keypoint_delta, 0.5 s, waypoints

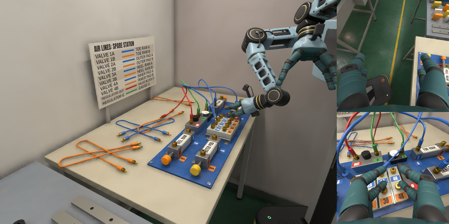R 288 390 892, -61 51 60, 71 1 70, 26, tips 19 -22 131, 19 21 131, -19 21 131, -19 -22 131. L 389 161 571, -23 77 -60, -94 0 35, 112, tips 19 66 131, 19 -66 131, -19 -66 131, -19 66 131. Base. Camera 495, -1 40 92, 100 2 0

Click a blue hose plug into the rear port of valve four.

R500502500503499504497499497t500499500i500500500m500500500r500499500 L499524500501499499501500499
